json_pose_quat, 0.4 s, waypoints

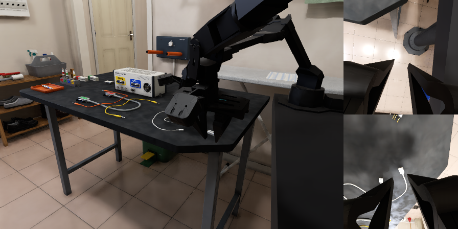R 477 -60 48, 18 8 -98, -43 90 0, 26. L 327 166 116, -6 -21 -98, -97 24 1, 26. Camera 239 589 339, 37 -85 -38, -92 -40 2
{"right": {"position": [0.477, -0.060, 0.048], "rotation": [0.098, -0.219, 0.971, 0.021], "gripper": 0.026}, "left": {"position": [0.327, 0.166, 0.116], "rotation": [0.090, 0.615, -0.781, 0.065], "gripper": 0.026}}

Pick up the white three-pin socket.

{"right": {"position": [0.479, -0.058, 0.034]}, "left": {"position": [0.324, 0.149, 0.114], "rotation": [0.097, 0.630, -0.768, 0.068], "gripper": 0.027}}
